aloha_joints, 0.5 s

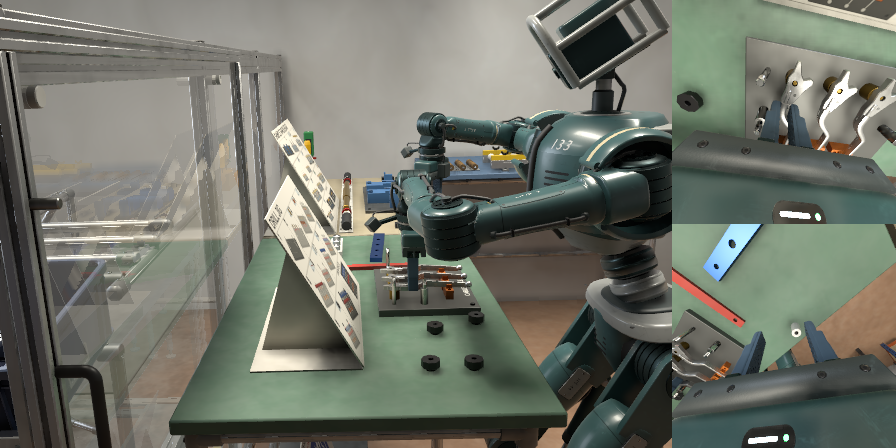R joints 107 96 -95 128 -85 100 66, 301 -399 136, 1 -1 -100, -55 -84 0, 56. L joints 80 10 -86 99 81 -93 -95, 385 -34 51, 0 0 -100, -5 -100 0, 12. Torso joints 369. Base. Camera 506 1224 493, 3 -97 -24, -100 -2 -4
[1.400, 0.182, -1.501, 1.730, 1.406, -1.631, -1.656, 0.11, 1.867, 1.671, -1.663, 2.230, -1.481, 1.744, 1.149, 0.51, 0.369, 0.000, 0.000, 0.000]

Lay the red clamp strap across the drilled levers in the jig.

[1.401, 0.181, -1.498, 1.727, 1.410, -1.633, -1.659, 0.51, 1.822, 1.477, -1.670, 2.105, -1.477, 1.685, 1.042, 0.40, 0.369, 0.000, 0.000, 0.000]
